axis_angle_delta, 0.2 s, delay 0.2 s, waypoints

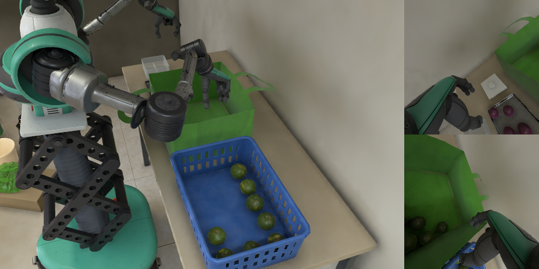R 496 -99 236, -4 -33 -94, 85 48 -20, 69, tips 15 5 125, 24 89 126, 6 89 125, -10 40 66, -22 39 59. L 446 389 267, -1 -1 -100, -100 1 1, 57, tips 15 -11 124, 24 -82 126, 6 -83 125, -10 -41 66, -21 -40 59. Base. Camera 146 -1065 990, 22 72 -66, 95 -30 0

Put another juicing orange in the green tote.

right position: -1.5 -5.1 1.3; rotation: -0.90 0.40 -0.17 0.7; gripper: 6.9; thumb: 0.0 0.0 0.0; index: 0.0 0.0 0.0; middle: 0.0 -0.1 0.0; ring: 0.0 0.0 0.0; little: 0.0 0.0 0.0
left position: 0.0 -0.1 0.0; rotation: 0.93 -0.36 0.08 0.1; gripper: 5.7; thumb: 0.0 0.0 0.0; index: 0.0 -0.1 0.0; middle: 0.0 0.0 0.0; ring: 0.0 0.1 0.1; little: 0.0 0.0 0.0
base: 0.0 0.0 0.0
